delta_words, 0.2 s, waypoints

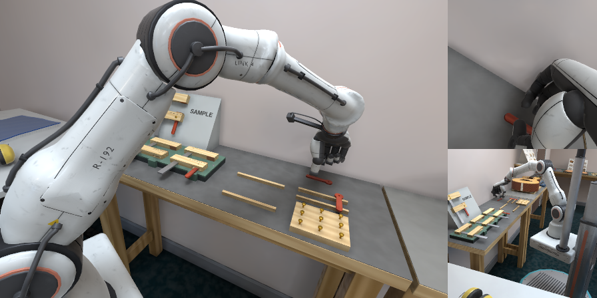R 336 367 645, 0 100 0, 50 0 87, 11, tips 24 43 155, 25 90 157, 9 61 106, -14 57 94, -30 55 85. Base. Camera 392, 3 42 91, 100 -6 0

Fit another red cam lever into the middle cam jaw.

R left 1 down 13 cw 1 close 1t500500500i500500500m500500500r500500499l500500500 B500500500
